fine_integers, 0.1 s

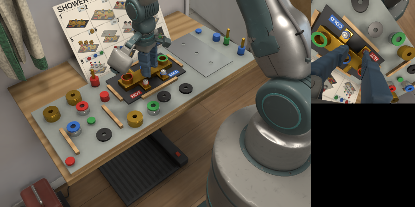R 520 57 93, -1 1 -100, -49 87 2, 39. Camera -152 469 773, 57 -38 -73, -58 -81 -4
51988,5739,9315,7917,-30313,-268,3896

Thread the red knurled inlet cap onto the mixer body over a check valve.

52608,10967,9054,13861,-28102,-256,3895
